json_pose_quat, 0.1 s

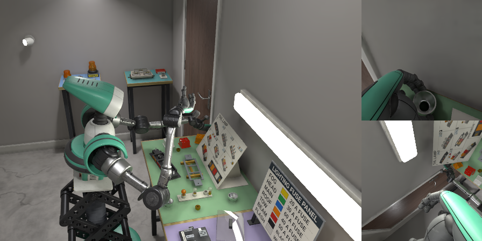R 458 -147 547, 28 75 60, 57 37 -73, 61, tips 15 9 124, 24 84 126, 6 85 125, -10 40 66, -21 39 60. L 790 219 26, 37 -47 -80, -78 -62 0, 46, tips 15 -15 124, 24 -76 126, 6 -76 125, -10 -40 66, -21 -39 60. Base. Camera 9 -1458 1124, 27 84 -46, 96 -29 2
{"right": {"position": [0.458, -0.147, 0.547], "rotation": [0.828, -0.445, -0.013, -0.340], "gripper": 0.061, "thumb": [0.015, 0.009, 0.124], "index": [0.024, 0.084, 0.126], "middle": [0.006, 0.085, 0.125], "ring": [-0.010, 0.040, 0.066], "little": [-0.021, 0.039, 0.060]}, "left": {"position": [0.790, 0.219, 0.026], "rotation": [0.137, 0.856, -0.411, 0.281], "gripper": 0.046, "thumb": [0.015, -0.015, 0.124], "index": [0.024, -0.076, 0.126], "middle": [0.006, -0.076, 0.125], "ring": [-0.010, -0.040, 0.066], "little": [-0.021, -0.039, 0.060]}, "base": [0.000, 0.000, 0.000]}

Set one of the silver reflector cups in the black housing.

{"right": {"position": [0.455, -0.147, 0.562], "rotation": [0.870, -0.395, 0.015, -0.296], "index": [0.024, 0.085, 0.126]}, "left": {"position": [0.790, 0.219, 0.027], "gripper": 0.030, "thumb": [0.016, -0.025, 0.123], "index": [0.023, -0.071, 0.125], "middle": [0.006, -0.072, 0.124], "ring": [-0.010, -0.040, 0.064], "little": [-0.021, -0.039, 0.058]}}
